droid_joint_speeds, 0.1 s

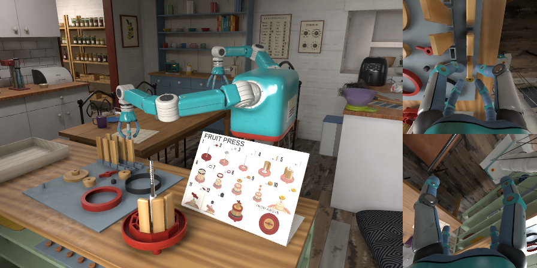R joints 103 78 -82 115 -67 90 147, 394 -281 318, 0 0 -100, 0 100 0, 126, tips 0 -73 123, 72 0 123, 0 72 123, -72 0 123. L joints 64 56 -48 67 -102 97 -30, 558 405 167, 0 -1 -100, 64 -77 1, 32, tips 0 23 123, 22 0 123, 0 -23 123, -23 0 123. Torso joints 514. Base. Camera -384 1484 632, 43 -85 -31, -89 -45 0

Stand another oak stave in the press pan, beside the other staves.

[0.00, 0.00, 0.00, 0.00, 0.00, 0.00, -0.01, 0.00, 0.000, 0.000, 0.000, 0.000, 0.000, 0.000, 0.000, 0.000, 0.000, 0.000, 0.000, 0.000, -0.11, -0.05, -0.05, -0.03, -0.05, -0.15, -0.01, 0.75, 0.000, 0.000, 0.000, 0.000, 0.000, 0.000, 0.000, 0.000, 0.000, 0.000, 0.000, 0.000, 0.000, 0.000, 0.000, 0.00]
